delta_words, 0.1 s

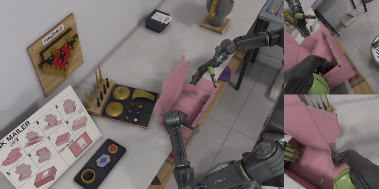R 315 1183 1029, -7 63 -77, -86 36 37, 96, tips 15 -12 123, 21 108 123, 4 107 125, -13 107 122, -28 104 102. L 171 1241 803, -11 99 0, -50 -6 -86, 68, tips 15 -5 124, 21 -87 126, 4 -89 125, -13 -89 122, -27 -89 109. Base. Camera 1262, 0 77 63, 100 0 0

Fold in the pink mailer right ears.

R right 9 down 10 near 11 tipaway 4 tipleft 7t500500500i500497501m500499500r500499500l500500500 L down 11 near 2 tipnear 2 tipleft 1 open 4t500500500i500492500m500500500r500500500l499498499 B500500500
